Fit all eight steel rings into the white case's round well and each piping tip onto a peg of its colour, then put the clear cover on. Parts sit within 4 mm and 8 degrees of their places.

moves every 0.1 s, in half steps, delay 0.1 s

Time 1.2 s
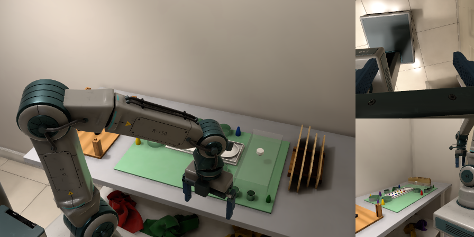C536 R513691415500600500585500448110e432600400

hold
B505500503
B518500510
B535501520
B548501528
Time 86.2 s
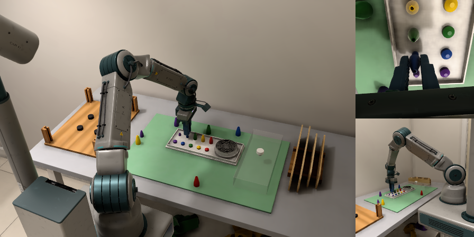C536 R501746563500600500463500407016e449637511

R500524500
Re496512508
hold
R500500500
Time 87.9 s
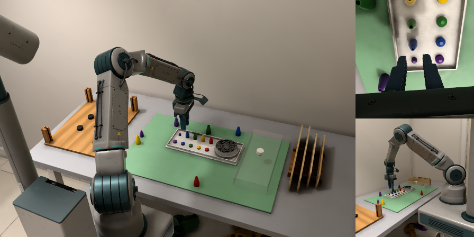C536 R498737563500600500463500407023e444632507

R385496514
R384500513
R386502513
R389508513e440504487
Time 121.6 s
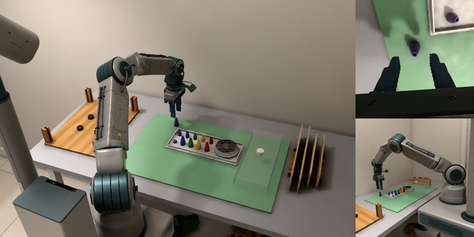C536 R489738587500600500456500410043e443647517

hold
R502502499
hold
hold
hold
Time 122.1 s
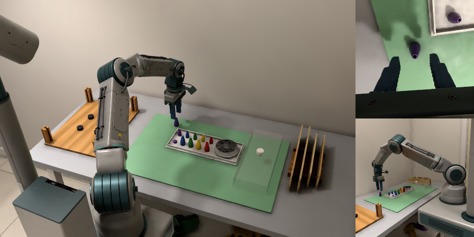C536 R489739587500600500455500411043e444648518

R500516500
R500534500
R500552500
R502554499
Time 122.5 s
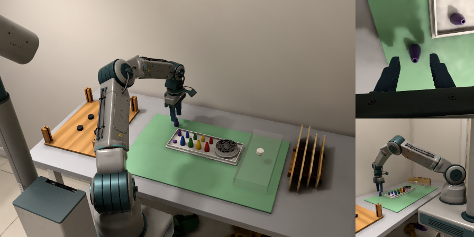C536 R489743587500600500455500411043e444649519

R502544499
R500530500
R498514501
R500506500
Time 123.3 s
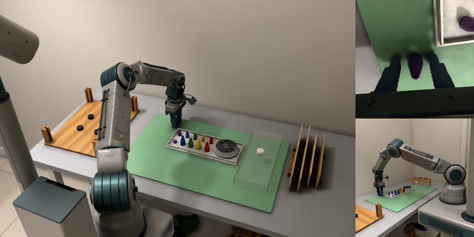C536 R489752587500600500455500411025e445654521

hold
R500496500
R500482500e492494496
R500462497
R499436483
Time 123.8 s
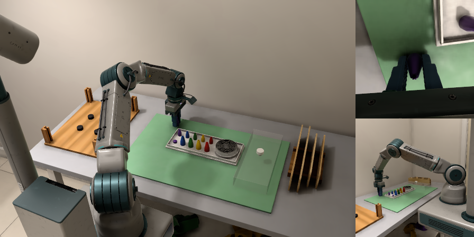C536 R489751587500600500455500411021e444654521

R499422462
R498432434
R496456413
R497482399
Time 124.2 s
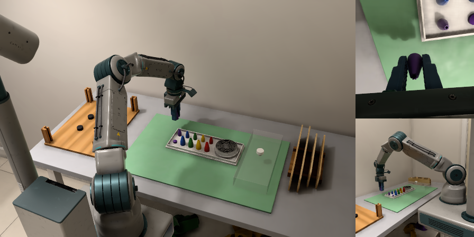C536 R489739582500600501455500411021e441642515

R499502398
R497526409
R496544429e493484485
R498546457e496502501
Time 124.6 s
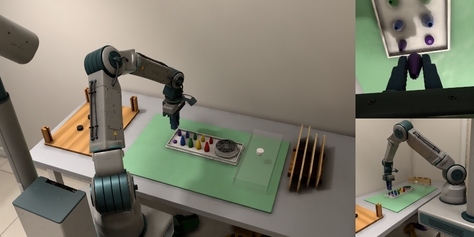C536 R488737560500600501455501411021e439630505

R500536482
R500520497
hold
hold
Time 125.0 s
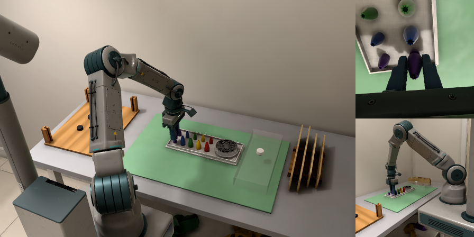C536 R488744555500600500455500411021e439631506

hold
R501512502
R501524502
R500530500
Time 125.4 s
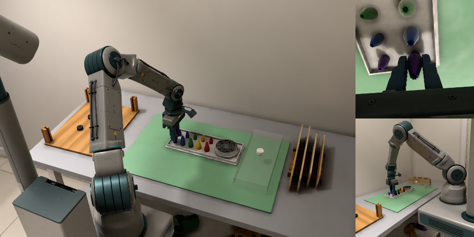C536 R488746555500600500455500411021e439631506

R500522500
R499514498
hold
hold
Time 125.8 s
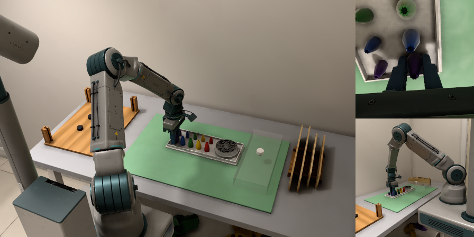C536 R488750555500600500455500411021e440634508

R500502500500500500510
R500502500500500500508
R500496500
R502474499
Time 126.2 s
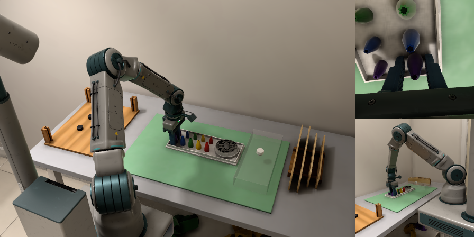C536 R488750555500600500455500411029e440634508

R502450499
R512422495
R527408488
R561422476
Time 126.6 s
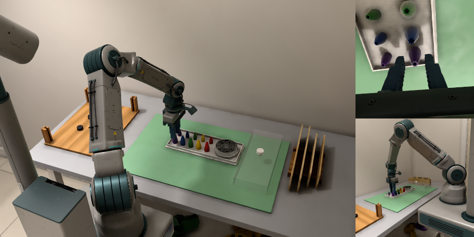C536 R488741554500600500455500411029e439629504

R587450464
R605476458
R609488457e558504504
R611494455e559510509
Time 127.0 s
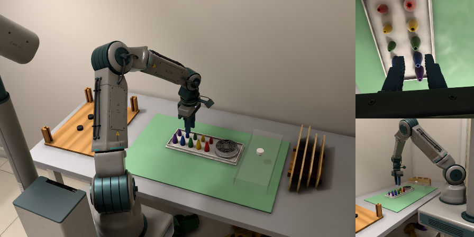C536 R506729547500600500455500411029e446624499

R611498455500500500519
R611500455
R610500454
R608500455
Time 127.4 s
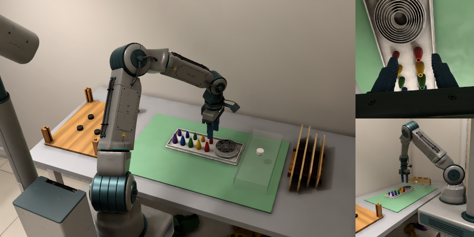C536 R529729538500600500455500411048e460626500

R609500457
R609502457
R609504457
R607504456
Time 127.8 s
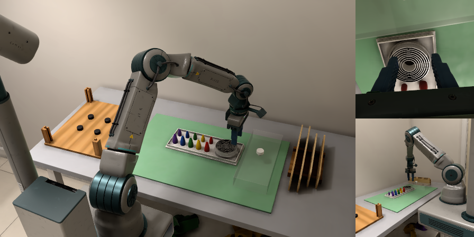C536 R551729529500600500455500411048e475631500

R599508460e570540497
R574512470
R547516482
R521510491
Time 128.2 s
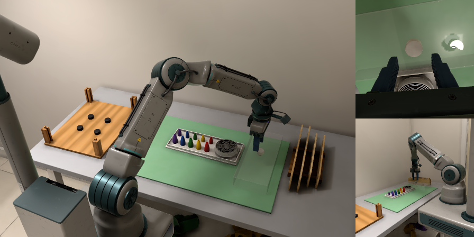C536 R568731521500600500455500411048e489638499

hold
hold
hold
hold
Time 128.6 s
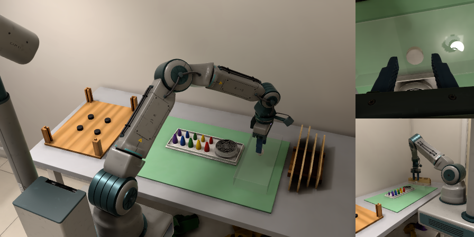C536 R570732520500600500455500411048e491640499

R500510500
R500520500
R500532500
R500534500
R500528500
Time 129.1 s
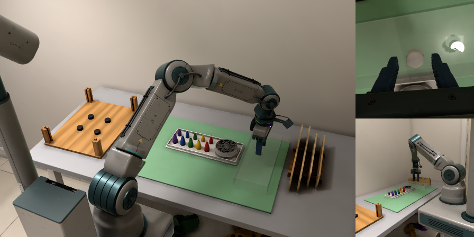C536 R570735521500600500455500411048e492641500

R500518500
R500508500
hold
hold
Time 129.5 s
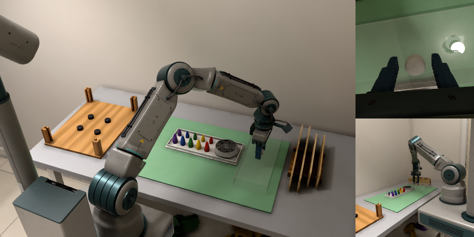C536 R570740520500600500455500411048e493643500

R498500501500500500460
R500500500500500500460
R500500500500500500469
hold
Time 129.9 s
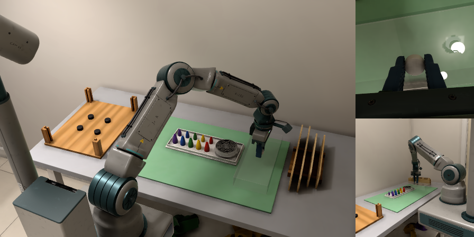C536 R570740521500600500455500411027e493643500

R500486500
R500462500
R498430501500498500500
R496400501500496500500
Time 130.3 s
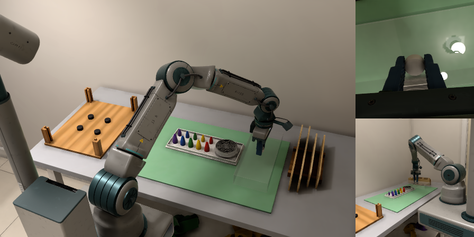C536 R570735521500600500455500411027e492642500

R487396506500488500500
R472408513500476500500
R458434522500464500500
R454454525500460500500
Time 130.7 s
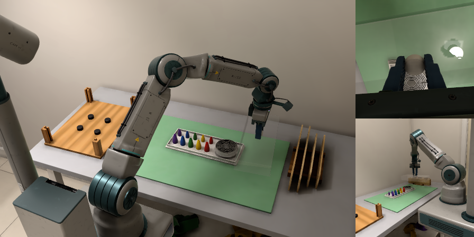C536 R566716522500600500466501406027e487633495

R452470524500460500500e465476495
R452480524498460501500e466478497
R452486524498458501500e469480494
R454490525500458500500
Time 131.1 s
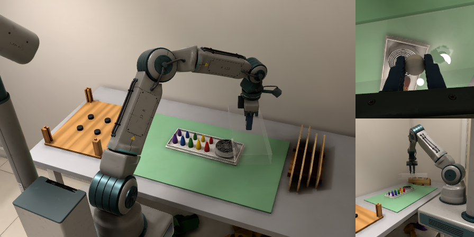C536 R558711527500600500490500400027e480627494

R454494523500460500500
R452494524500460500500
R452496524500460500500
R454498525500460500500
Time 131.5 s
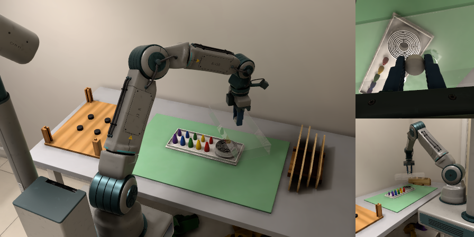C536 R547709533500600500523500403027e474623492

R454500525500460500500
R454500525500460500500
R452500524500460500500
R452500524500460500500
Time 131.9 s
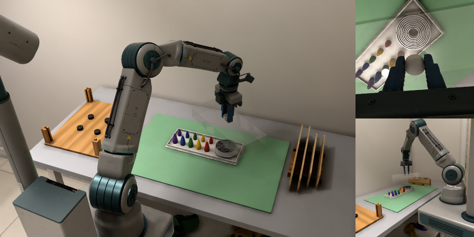C536 R539709537501600500546500411027e470620490

R454500523500460500500
R452502524500458503500
R452502524498458501500
R454504525500460500500
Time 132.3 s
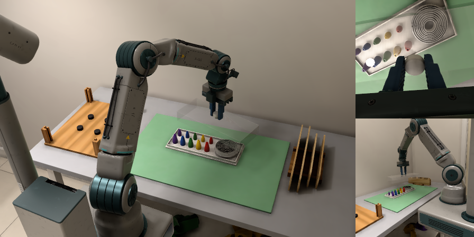C536 R529710542500600500570500428027e467618489

R457516523500464500500
R461534519501468502500
R473560514500476500500
R488586507500488500500
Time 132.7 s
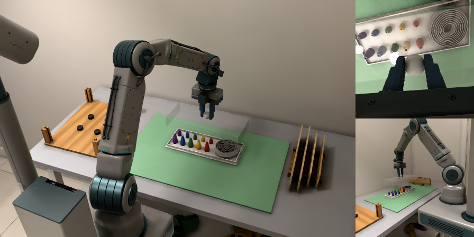C536 R520715547500600500587500451027e465618489

R497592503
R502576499e510528531
R500544497
R499516498
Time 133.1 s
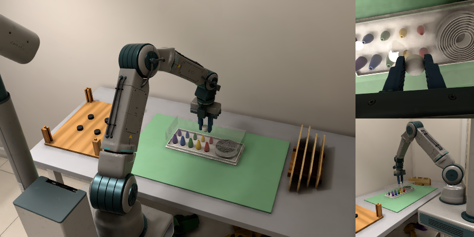C536 R519731548500600500589500454027e467623495

R500502500
hold
hold
R500504500
R501508502
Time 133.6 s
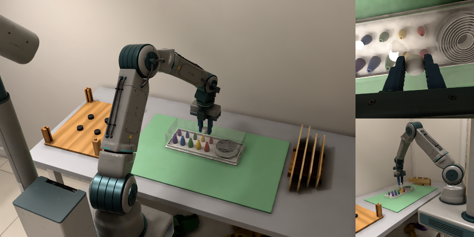C536 R519732548500600500589500454027e467624496

R500512503
R498512501
R500514500
R502514499
